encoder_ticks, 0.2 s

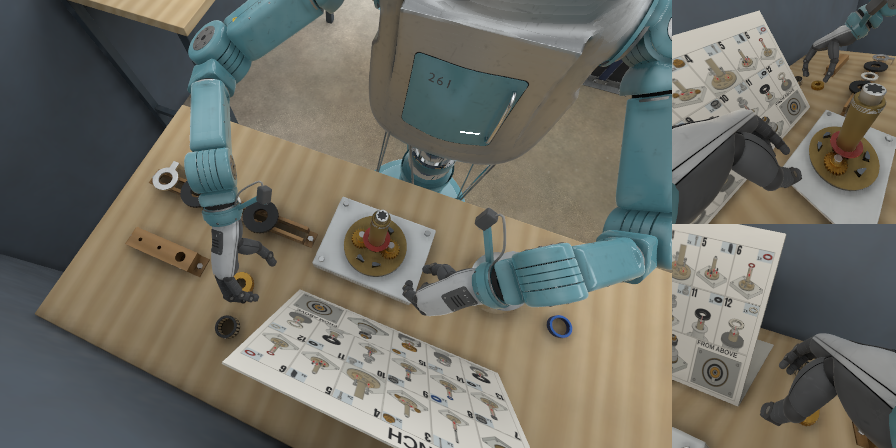R joints 53 51 -47 97 60 -53 49, 582 -227 89, 3 49 -87, 100 -7 -1, 58, tips 15 11 124, 21 83 125, 5 85 125. L joints 57 26 -43 103 64 -85 37, 478 46 123, -37 -32 -87, -86 47 20, 14, tips 15 -26 125, 16 -67 126, 6 -44 74. Torso joints 297. Base. Camera 643 -20 725, -32 -17 -93, -39 92 -4
2654,2632,1511,3156,2736,1449,2609,58,15,11,124,21,83,125,5,85,125,2692,2340,1562,3217,2780,1085,2471,14,15,-26,125,16,-67,126,6,-44,74,297,0,0,2048

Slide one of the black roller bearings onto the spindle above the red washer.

2702,2555,1506,2981,2717,1464,2560,54,15,14,124,21,80,125,4,83,125,2692,2340,1562,3217,2780,1085,2471,15,15,-27,125,15,-67,126,6,-44,74,297,0,0,2048
